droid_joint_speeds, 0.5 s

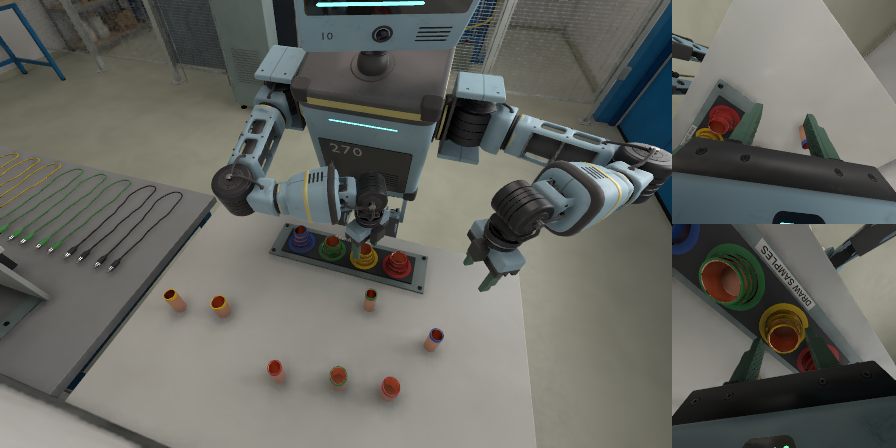R joints 97 2 -89 111 77 -95 47, 309 66 63, -1 1 -100, -87 49 1, 57. L joints 114 75 -86 130 94 -93 -6, 368 330 153, 1 -1 -100, 87 49 0, 58. Torso joints 445. Base. Camera 801 143 727, -62 -20 -75, -31 95 0

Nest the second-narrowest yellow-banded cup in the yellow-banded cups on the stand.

[0.11, 0.35, 0.18, 0.07, 0.16, -0.08, -0.29, 0.51, 0.00, 0.00, 0.00, 0.00, 0.00, 0.00, 0.00, 0.47, 0.000, 0.000, 0.000, 0.000]
